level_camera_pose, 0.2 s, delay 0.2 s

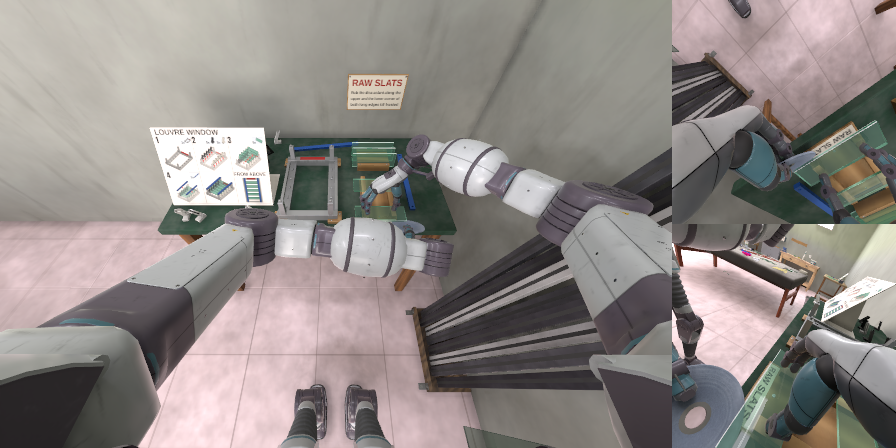R 176 676 564, -1 98 -19, -99 -3 -11, 87, tips 21 4 153, 33 111 155, 9 112 154. L 253 666 446, 13 24 96, -3 -97 25, 1, tips 19 -46 153, 35 -65 155, 8 -70 154. Base. Head 0 54. Camera 726, 0 81 58, 100 0 0
R544669391499598481401497489087t500500500i500500500m500500500 L563667362513524596497403525001t500500500i500500500m500500500 B500500500 E500500

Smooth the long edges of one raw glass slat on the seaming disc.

R545676390499597478401496489089t498502501m499506502 L570666362514523596497403524000t503473489i498508497m498525486
